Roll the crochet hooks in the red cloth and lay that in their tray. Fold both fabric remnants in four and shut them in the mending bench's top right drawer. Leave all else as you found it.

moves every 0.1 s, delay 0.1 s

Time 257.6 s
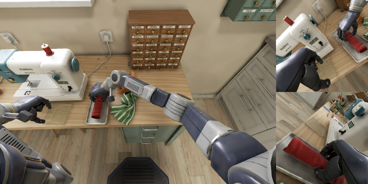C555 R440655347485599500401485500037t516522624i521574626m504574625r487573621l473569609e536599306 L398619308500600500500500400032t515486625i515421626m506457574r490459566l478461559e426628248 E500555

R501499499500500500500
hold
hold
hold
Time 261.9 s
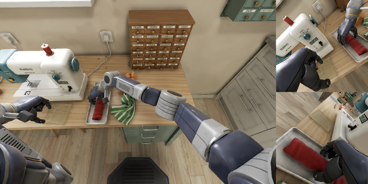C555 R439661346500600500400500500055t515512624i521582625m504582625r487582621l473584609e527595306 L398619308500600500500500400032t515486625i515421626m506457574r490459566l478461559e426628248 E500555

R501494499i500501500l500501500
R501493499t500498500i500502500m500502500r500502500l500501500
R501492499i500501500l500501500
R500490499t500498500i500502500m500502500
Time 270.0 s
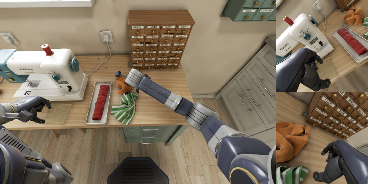C555 R501648366500600500538500593035t515512625i515580625m506543574r490540566l479539560e557608300 L398619308500600500500500400032t515486625i515421626m506457574r490459566l478461559e426628248 E500555

R501510499500509500500t500503500
R501511499500508500500t500504500i500498500
R501511499500506500500i500496500m500500499l500500499
R501510499500505500500t501509499i501490499m500500497r500500498l500500498
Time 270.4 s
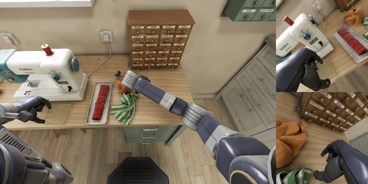C555 R501653366500600500551500586029t515516625i515576625m506543574r490540566l479539560e553608300 L398619308500600500500500400032t515486625i515421626m506457574r490459566l478461559e426628248 E500555

R501507499500504500500t500503500i500497500m499500500r500500501l500500499
R501504499500503500500t500499500i500503500m500500501r500500501
R500502499i499506500l501500501
hold
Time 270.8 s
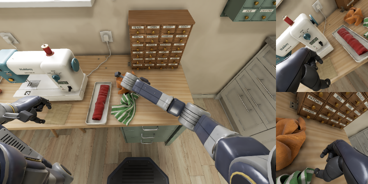C555 R501657366500600500556500583022t516520624i516572625m506543574r490540566l478539559e551609300 L398619308500600500500500400032t515486625i515421626m506457574r490459566l478461559e426628248 E500555

hold
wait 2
R501500499
R501501499501500500500
R501503498
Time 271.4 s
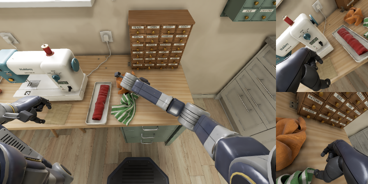C555 R501657366500600500556500583026t515518624i515575625m507543574r490540566l479539560e551609300 L398619308500600500500500400032t515486625i515421626m506457574r490459566l478461559e426628248 E500555

R501504498
R501505498501500499500
R501506497
R501506497
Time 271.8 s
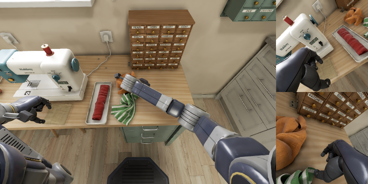C555 R501659366501600501556499583026t515518624i515576625m507543574r490540566l479539560e551609299 L398619308500600500500500400032t515486625i515421626m506457574r490459566l478461559e426628248 E500555

R501505498501500500500
R501505498
R500505498501500500500
R500503498
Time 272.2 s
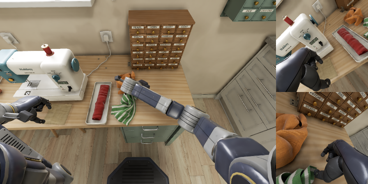C555 R501661365501600502556498583026t515518624i515576625m507543574r490540566l479539560e551610298 L398619308500600500500500400032t515486625i515421626m506457574r490459566l478461559e426628248 E500555

R501502498
hold
hold
hold
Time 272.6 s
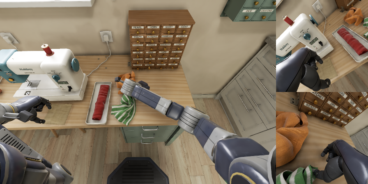C555 R501663365501600502556497583026t515518624i515576625m507543574r490540566l479539560e551611297 L398619308500600500500500400032t515486625i515421626m506457574r490459566l478461559e426628248 E500555

hold
R501501500
R501502500
R501502499
R501502499
R501503499
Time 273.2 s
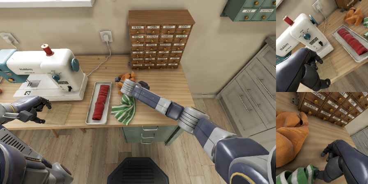C555 R501663365501600502556497583027t515518624i515576625m507543574r490540566l479539560e551611297 L398619308500600500500500400032t515486625i515421626m506457574r490459566l478461559e426628248 E500555

hold
hold
R501502499
hold
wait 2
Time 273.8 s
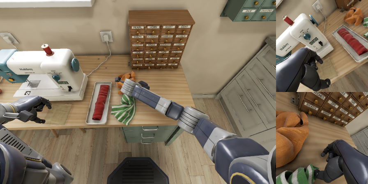C555 R501663366501600502556498583027t515518624i515576625m507543574r490540566l479539560e551611297 L398619308500600500500500400032t515486625i515421626m506457574r490459566l478461559e426628249 E500555

R502502498
R503501499
R505502499
R507502499t499500500
R508502499t499501500
R509502500
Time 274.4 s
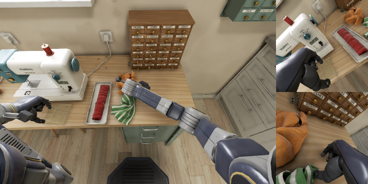C555 R502663366501600502556498583027t516517624i515576625m507543574r490540566l479539560e552611297 L398619308500600500500500400032t515486625i515421626m506457574r490459566l478461559e426628249 E500555

R510502500t498501500
R511502500t498502500
R511502500
R511502500t498502500
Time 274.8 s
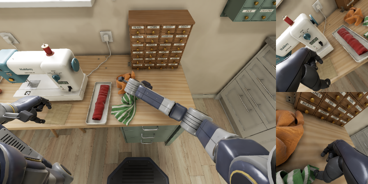C555 R505663366501600502556498583027t516517624i515576625m507543574r490540566l479539560e554612296 L398619308500600500500500400032t515486625i515421626m506457574r490459566l478461559e426628249 E500555

R510503500
R510503500t498502500
R511502500
R511502500
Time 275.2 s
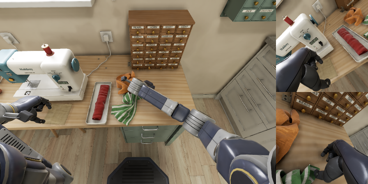C555 R509663367501600502556498583027t515518624i515576625m507543574r490540566l479539560e557613295 L398619308500600500500500400032t515486625i515421626m506457574r490459566l478461559e426628249 E500555

R510503500
R510503499
R510502499
R511502500t499501500
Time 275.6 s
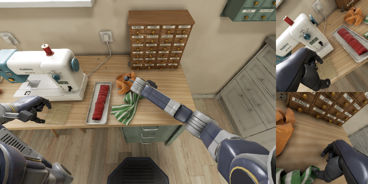C555 R513663367500600502556498583026t515518624i515576625m507543574r490540566l479539560e559614293 L398619308500600500500500400032t515486625i515421626m506457574r490459566l478461559e426628249 E500555

R510503500
R509503500
R508502499t500501500
R506502499
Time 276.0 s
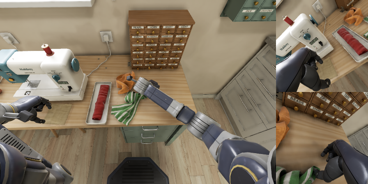C555 R516663368501600502556498583026t515518624i515576625m507543574r490540566l479539560e561614292 L398619308500600500500500400032t515486625i515421626m506457574r490459566l478461559e426628249 E500555

R504502499
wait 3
R502501499
R502499499
R502497499t499501500
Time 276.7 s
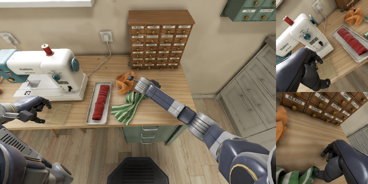C555 R518663368501600502556498583026t515518624i515576625m507543574r490540566l479539560e562615292 L398619308500600500500500400032t515486625i515421626m506457574r490459566l478461559e426628249 E500555

R502494500
R502491500t500499500
R501490500
R501491499
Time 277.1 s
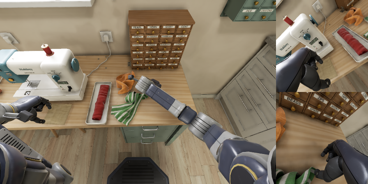C555 R518661368501600502556497583026t514519624i515576625m507543574r490540566l479539560e562614292 L398619308500600500500500400032t515486625i515421626m506457574r490459566l478461559e426628248 E500555

R501493499500498500500
R501495499500492500500
R500496499500487500500
R501496499500486500500
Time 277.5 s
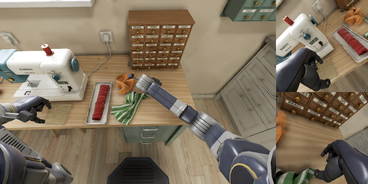C555 R518658368501600502552497586026t515518624i515576625m507543574r490540566l479539560e563614291 L398619308500600500500500400032t515486625i515421626m506457574r490459566l478461559e426628248 E500555

R501497499500485500500
R500497498500485500500e513500495
R499497498500485500500t500501500
R500496498500485500500i500499500
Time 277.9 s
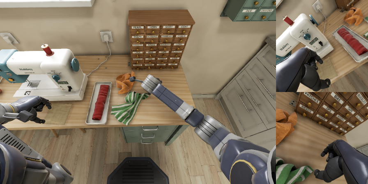C555 R518657368501600502531497595026t515518624i515576625m507543574r490540566l479539560e568615289 L398619308500600500500500400032t515486625i515421626m506457574r490459566l478461559e426628248 E500555

R500497498500485500500
R499497498500486500500
R499497497500486500500
R499497497500485500500
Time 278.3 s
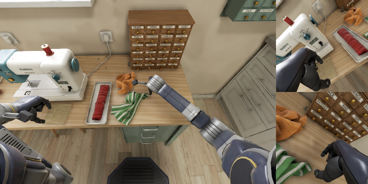C555 R518656367501600502510498600025t515519624i515575625m507543574r490540566l479539560e573615286 L398619308500600500500500400032t515486625i515421626m506457574r490459566l478461559e426628248 E500555

R499497497500485500500
R499498497500485500500
R499498497499485500500t500501500e511494501
R498497497499485500500t501500500
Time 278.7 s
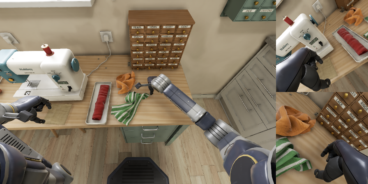C555 R517655366501600502487498599025t515519624i515575625m507543574r490540566l479539560e577615284 L398619308500600500500500400032t515486625i515421626m506457574r490459566l478461559e426628248 E500555

R498498496500486500500
R498498496500486501500
R498498496500485501500
R497498496500485500500
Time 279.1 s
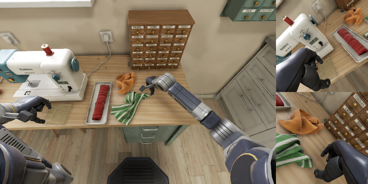C555 R516654365500600502465498594025t515519624i515575625m507543574r490540566l479539560e581613284 L398619308500600500500500400032t515486625i515421626m506457574r490459566l478461559e426628248 E500555

R497499496500485500500t500501500
R497499495500485500500t499500500e509491506
R497499495499486500500
R498499496499487500500
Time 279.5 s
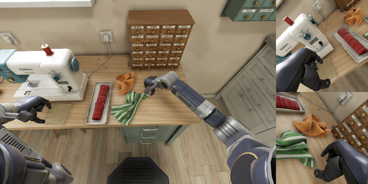C555 R514654363500600502445498583025t515519624i515575625m507543574r490540566l479539560e584610286 L398619308500600500500500400032t515486625i515421626m506457574r490459566l478461559e426628248 E500555

R497499496500488500500
R498499496500491500500
R498499497500494500500
hold
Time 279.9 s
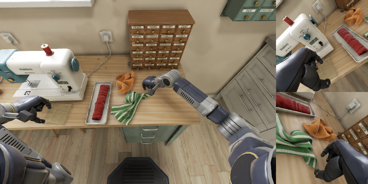C555 R513654362500600501431499573025t515519624i515575625m507543574r490540566l479539560e586607288 L398619308500600500500500400032t515486625i515421626m506457574r490459566l478461559e426628248 E500555

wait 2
R501500499
Rt500501500
R500500500t501500500
R498501501500501500500t500501500
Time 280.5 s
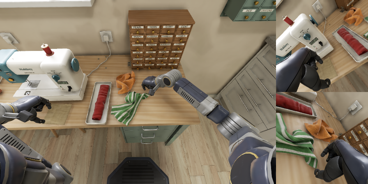C555 R513654362500600501430499571025t515520624i515575625m507543574r490540566l479539560e586607288 L398619308500600500500500400032t515486625i515421626m506457574r490459566l478461559e426628248 E500555

R497502501500502500500t500505499i500496500m500500499r500500499l500500499
R497503502500503500500t500501500i500498500m499500500r500500499l499500500
R497504503500503500500t500505500i500496500l500500499
R496506502499503500500t500499500i500500501m500500501r500500501l500500501
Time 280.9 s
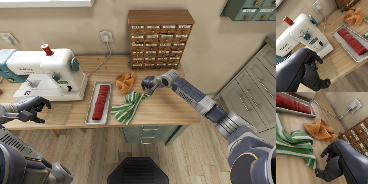C555 R512655363500600501432499573021t515522624i515572625m506543574r490540566l478539559e585607289 L398619308500600500500500400032t515486625i515421626m506457574r490459566l478461559e426628248 E500555

R497506501499504500500t500499500r500500501
R498506501500503501500i500501500
R499506500500502500500
R500506500
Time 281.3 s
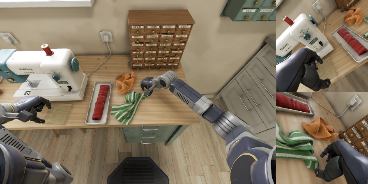C555 R510658364499600500435500576021t515522624i515573626m506543574r490540566l478539560e583608289 L398619308500600500500500400032t515486625i515421626m506457574r490459566l478461559e426628248 E500555

R501507499
R501507499
R501506499
R500506499
